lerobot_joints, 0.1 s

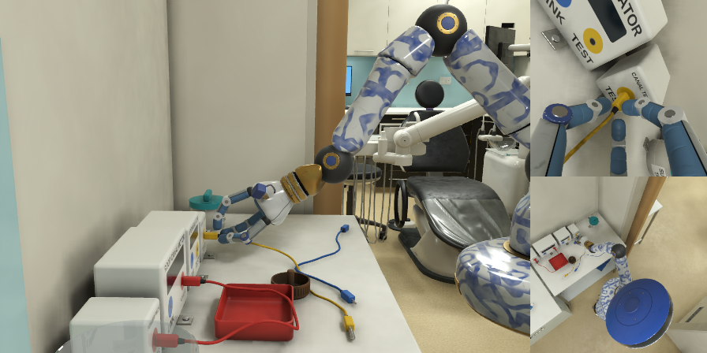R joints 7 36 22 114 15 -28 36, 681 124 954, 83 16 -53, 43 -80 42, 18, tips 0 -19 145, 12 6 144, -17 10 145. Torso joints 527. Base. Camera 384 1070 1269, 21 -96 -20, -98 -22 0
{"j1.pos": 6.9, "j2.pos": 36.4, "j3.pos": 22.3, "j4.pos": 113.9, "j5.pos": 15.3, "j6.pos": -27.5, "j7.pos": 35.5, "grip.pos": 13, "thumb_x.pos": 0.0, "thumb_y.pos": -19.1, "thumb_z.pos": 145.5, "index_x.pos": 11.6, "index_y.pos": 6.5, "index_z.pos": 144.3, "middle_x.pos": -16.8, "middle_y.pos": 9.6, "middle_z.pos": 145.4, "t1.pos": 526.9, "forward.pos": 0.0, "left.pos": 0.0, "turn_left.pos": 0.0}

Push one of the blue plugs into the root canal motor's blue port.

{"j1.pos": 6.9, "j2.pos": 36.4, "j3.pos": 22.3, "j4.pos": 114.0, "j5.pos": 15.3, "j6.pos": -27.5, "j7.pos": 35.6, "grip.pos": 16, "thumb_x.pos": 0.0, "thumb_y.pos": -20.0, "thumb_z.pos": 146.2, "index_x.pos": 16.8, "index_y.pos": 9.6, "index_z.pos": 146.5, "middle_x.pos": -17.3, "middle_y.pos": 10.3, "middle_z.pos": 147.0, "t1.pos": 526.9, "forward.pos": 0.2, "left.pos": 0.1, "turn_left.pos": 0.0}
